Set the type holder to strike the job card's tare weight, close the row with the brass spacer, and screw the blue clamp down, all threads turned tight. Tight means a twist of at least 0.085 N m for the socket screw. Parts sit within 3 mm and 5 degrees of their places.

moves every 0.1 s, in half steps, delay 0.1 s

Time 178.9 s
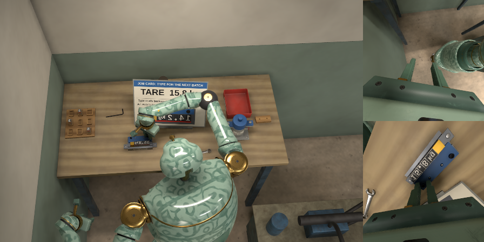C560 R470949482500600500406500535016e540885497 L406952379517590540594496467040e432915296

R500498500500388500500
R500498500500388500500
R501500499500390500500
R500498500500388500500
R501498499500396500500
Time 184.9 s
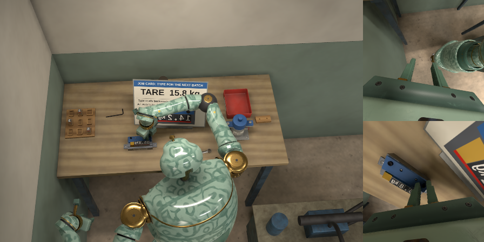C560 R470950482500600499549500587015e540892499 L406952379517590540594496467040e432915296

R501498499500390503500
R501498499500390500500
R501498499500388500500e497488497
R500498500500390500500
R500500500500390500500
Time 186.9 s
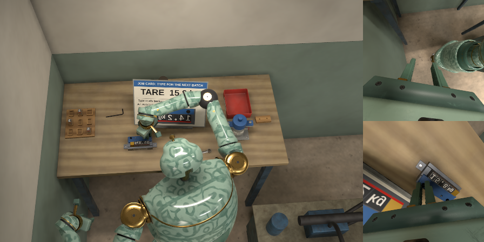C560 R470949482500600499442499419009e540880496 L406952379517590540594496467040e433915296

R501498499500566500500
R501500499500594500500
R501500499500608500500e499516504
R501498499500612500500
R501500499500612500500
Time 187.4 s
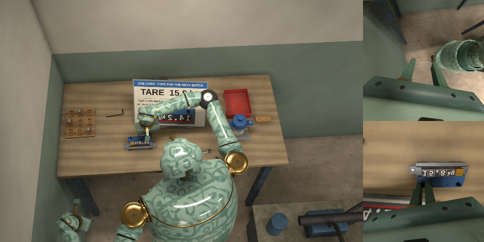C560 R470949482500600500400500490009e540883497 L406952380517590539594496467040e433915296

R501500499500610500500
R499500499500612500500
R499500499500612500500
R499500499500612500500
R499500499499610501500
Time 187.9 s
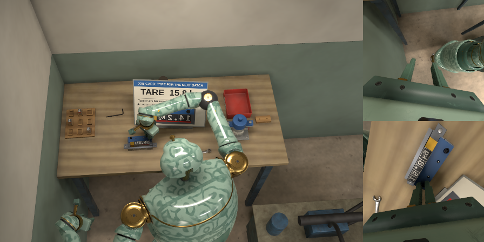C560 R470949482500600500432500573009e540885498 L406952380517590539594496467040e432915296

R499500499499610501500e503524506
R499500499500610500500
R499500499500612500500
R499500499500612500500
R500500500500610500500
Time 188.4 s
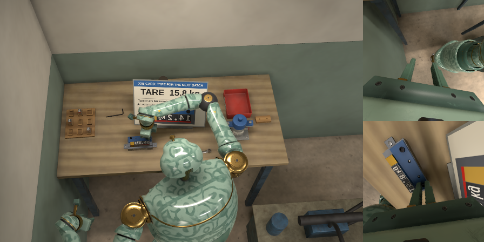C560 R470949482500600500527500596009e541890499 L406952379517590540594496467040e433915296

R500500500500610500500
R500500500500610500500
R499500501500612500500e500528503
R499500501500612500500
R500500500500612500500
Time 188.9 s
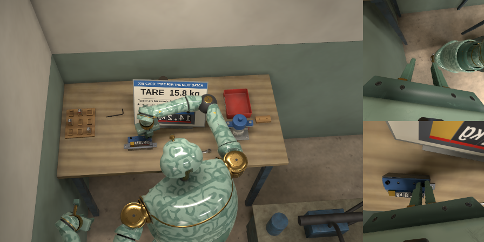C560 R470949482500600499596500528009e541896499 L406952379517590540594496467040e432915296

R500500500500612500500
R500500500500612500500
R500500500500610500500
R500500500500612500500
R500500500500612500500
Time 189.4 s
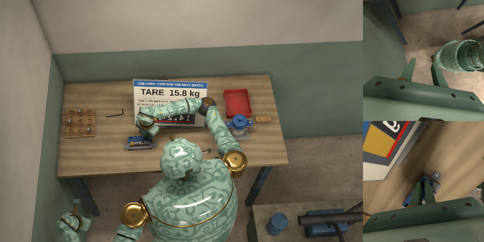C560 R470949482500600499574500432009e540902499 L406952379517590540594496467040e433915296

R500500500500612500500e496532496
R500500500500612500500
R501500499500602500500
R501500499499564499500
R501500499499524499500
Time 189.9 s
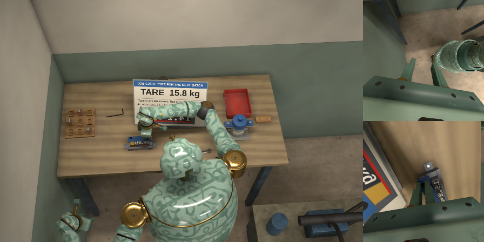C560 R470949482500600500484500401009e539910498 L406952380517590540594496467040e432915296

hold
hold
R501500499500484500510
R501500499500464500507
R500498500500432500500
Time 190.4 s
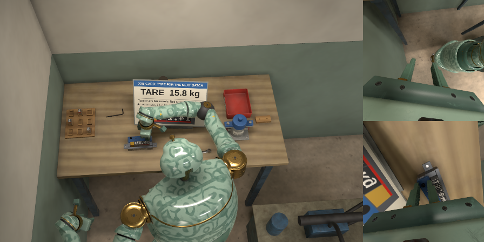C560 R470950482500600500489500401017e539910498 L406952380517590539594496467040e432915296

R500498500500404500500
R500498500499392501500
R501498499499390501500
R503498500501390501500
R501498501501390501500
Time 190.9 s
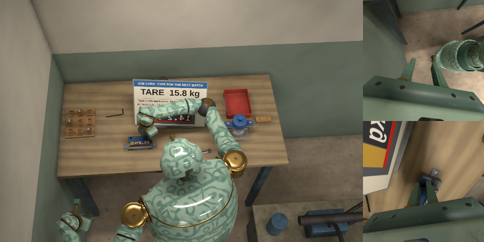C560 R470949482500600499571499429016e540903499 L406952379517590540594496467040e432915296

R500498500500388500500e501480501
R500498500500388500500
R500500500500390500500
R500498500500388500500
R501498499500390500500
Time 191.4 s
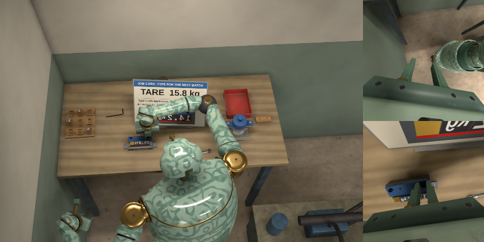C560 R470949483500600500597500523016e540897499 L406952380517590540594496467040e433915296

R501498499499390501500
R500498500499390501500
R500498500501388501500
R500498500501390501500
R501498499500388500500
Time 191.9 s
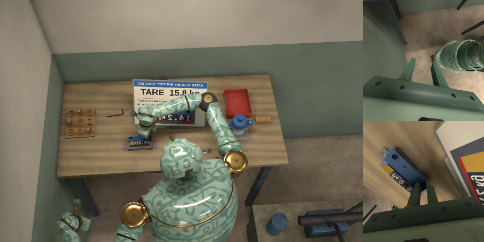C560 R470949482500600500530500595016e540891499 L406952379517590540594496467040e433915296

R501500499500390500500
R500500500500390500500
R500498500499390501500
R500498500499388501500
R501498499500390500500
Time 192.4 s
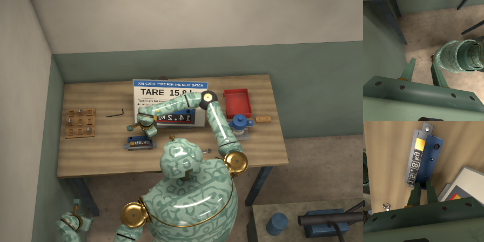C560 R470949482500600499435500576016e540886498 L406952379517590540594496467040e433915296

R501500499500390500500
R500498500500388500500
R500498500501388501500
R501498499500388500500
R500498500500390500500
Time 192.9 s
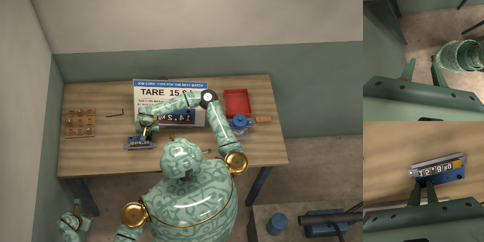C560 R470949482500600500401500484016e540882497 L406952379517590540594496467040e433915296

R500500500500390500500
R500500500500396500500
R501498499500434500500
R503498500500476500500
hold
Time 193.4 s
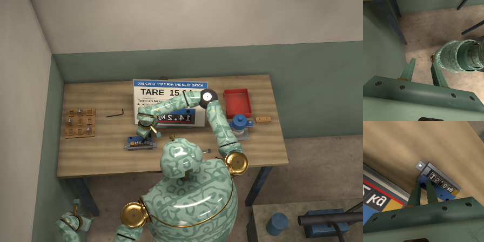C560 R470949482500600500443500418016e540880496 L406952379517590540594496467040e433915296

R500500500500500500500
hold
R500498500500502500484
R501498499500516500500
R501498499500536500500e504510504
